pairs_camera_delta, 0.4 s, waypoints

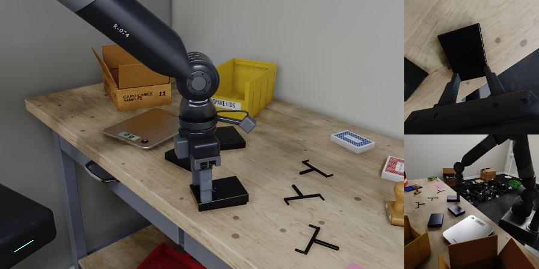R -1 102 780, 4 90 43, 27 41 -87, 52. Camera 1354, 1 -91 -42

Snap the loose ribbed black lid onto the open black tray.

position x=+15 y=-13 z=+1 rotation rx=-0.1 ry=-0.4 rz=+0.9
